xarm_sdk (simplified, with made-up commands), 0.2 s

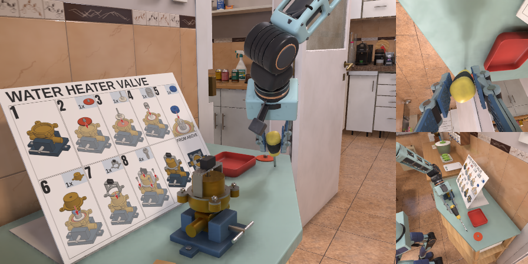R 426 -31 947, 13 -64 -76, 98 20 0, 34. Base. Camera 240 718 1157, 44 -87 -23, -90 -44 -3
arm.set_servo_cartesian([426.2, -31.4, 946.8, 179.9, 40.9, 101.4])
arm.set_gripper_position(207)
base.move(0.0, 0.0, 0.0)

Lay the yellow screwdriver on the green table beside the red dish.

arm.set_servo_cartesian([421.5, -9.1, 910.8, 180.0, 41.6, 101.5])
arm.set_gripper_position(179)
base.move(-0.1, 0.0, 0.0)
